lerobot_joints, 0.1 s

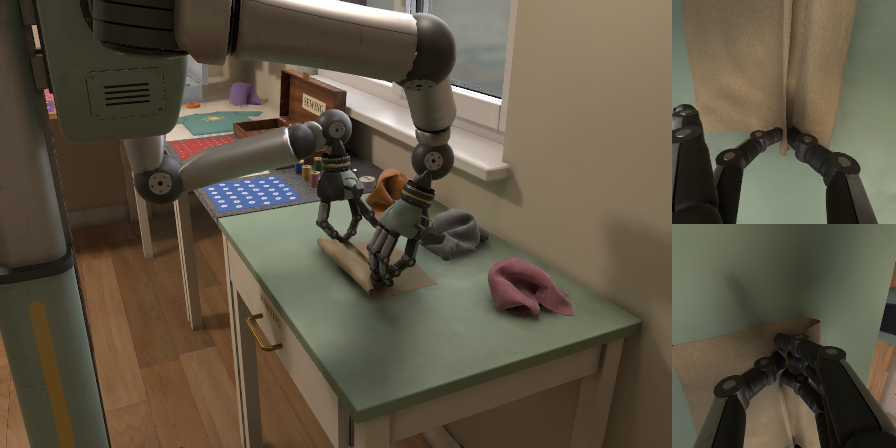R joints 81 11 -117 68 -71 22 -31, 470 -94 788, -39 1 -92, -92 2 39, 0, tips 0 -7 145, 23 -1 145, 0 10 149, -23 -1 145. L joints 2 -9 -8 103 -3 -105 12, 469 98 788, 1 -14 -99, -100 -1 -1, 0, tips 0 10 144, 23 -93 137, 0 -8 146, -23 -96 135. Torso joints 772. Base. Camera -33 -996 1327, 38 84 -39, 91 -41 -1
{"right_j1.pos": 81.1, "right_j2.pos": 10.9, "right_j3.pos": -117.2, "right_j4.pos": 68.1, "right_j5.pos": -71.5, "right_j6.pos": 22.1, "right_j7.pos": -31.3, "right_grip.pos": 0, "right_thumb_x.pos": 0.0, "right_thumb_y.pos": -7.1, "right_thumb_z.pos": 145.5, "right_index_x.pos": 23.0, "right_index_y.pos": -1.1, "right_index_z.pos": 145.1, "right_middle_x.pos": 0.0, "right_middle_y.pos": 9.8, "right_middle_z.pos": 148.9, "right_ring_x.pos": -23.0, "right_ring_y.pos": -1.0, "right_ring_z.pos": 145.5, "left_j1.pos": 2.2, "left_j2.pos": -9.0, "left_j3.pos": -8.2, "left_j4.pos": 103.4, "left_j5.pos": -3.3, "left_j6.pos": -104.9, "left_j7.pos": 11.9, "left_grip.pos": 0, "left_thumb_x.pos": 0.0, "left_thumb_y.pos": 10.2, "left_thumb_z.pos": 144.2, "left_index_x.pos": 23.0, "left_index_y.pos": -92.7, "left_index_z.pos": 137.4, "left_middle_x.pos": 0.0, "left_middle_y.pos": -7.7, "left_middle_z.pos": 145.7, "left_ring_x.pos": -23.0, "left_ring_y.pos": -95.5, "left_ring_z.pos": 135.3, "t1.pos": 771.7, "forward.pos": 0.0, "left.pos": 0.0, "turn_left.pos": 0.0}

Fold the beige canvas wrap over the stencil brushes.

{"right_j1.pos": 80.7, "right_j2.pos": 9.5, "right_j3.pos": -118.0, "right_j4.pos": 65.0, "right_j5.pos": -72.2, "right_j6.pos": 24.6, "right_j7.pos": -33.3, "right_grip.pos": 0, "right_thumb_x.pos": 0.0, "right_thumb_y.pos": 1.1, "right_thumb_z.pos": 141.6, "right_index_x.pos": 23.0, "right_index_y.pos": -1.4, "right_index_z.pos": 144.9, "right_middle_x.pos": 0.0, "right_middle_y.pos": 0.3, "right_middle_z.pos": 145.2, "right_ring_x.pos": -23.0, "right_ring_y.pos": -2.3, "right_ring_z.pos": 144.9, "left_j1.pos": 2.2, "left_j2.pos": -8.9, "left_j3.pos": -8.3, "left_j4.pos": 103.2, "left_j5.pos": -3.3, "left_j6.pos": -104.6, "left_j7.pos": 12.0, "left_grip.pos": 0, "left_thumb_x.pos": 0.0, "left_thumb_y.pos": 10.0, "left_thumb_z.pos": 143.5, "left_index_x.pos": 23.0, "left_index_y.pos": -95.8, "left_index_z.pos": 134.9, "left_middle_x.pos": 0.0, "left_middle_y.pos": -5.0, "left_middle_z.pos": 144.5, "left_ring_x.pos": -23.0, "left_ring_y.pos": -94.9, "left_ring_z.pos": 135.5, "t1.pos": 771.7, "forward.pos": 0.0, "left.pos": 0.0, "turn_left.pos": 0.0}
